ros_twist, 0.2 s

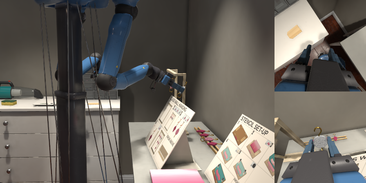R 389 -338 297, 61 -61 -51, -69 -72 3, 47. L 356 290 254, 45 12 -88, 8 -99 -10, 61. Base. Camera -955 -1289 554, 71 68 -16, 69 -72 1

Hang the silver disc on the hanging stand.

right_twist: {linear: {x: 0.078, y: 0.194, z: -0.056}, angular: {x: -0.47, y: -0.54, z: 0.06}}
right_gripper: {position: 0.041}
left_twist: {linear: {x: 0.000, y: 0.000, z: 0.000}, angular: {x: 0.00, y: 0.00, z: 0.00}}
left_gripper: {position: 0.061}
cmd_vel: {linear: {x: 0.000, y: 0.000}, angular: {z: 0.00}}
